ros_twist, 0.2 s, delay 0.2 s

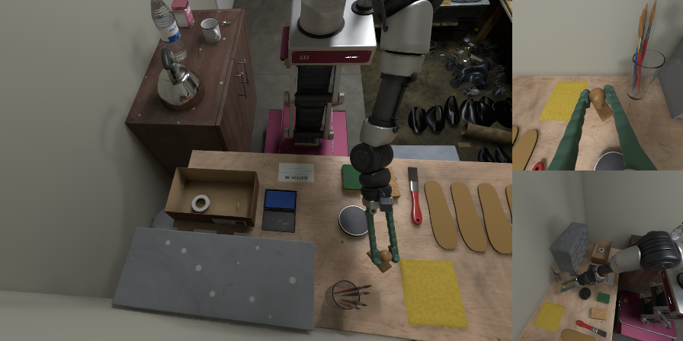R 819 169 143, 78 22 -59, 28 -96 1, 27. Camera 967 -72 860, -46 -14 -88, -11 99 -10

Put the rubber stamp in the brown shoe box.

twist: {linear: {x: 0.001, y: 0.000, z: 0.001}, angular: {x: 0.00, y: 0.00, z: 0.00}}
gripper: {position: 0.000}
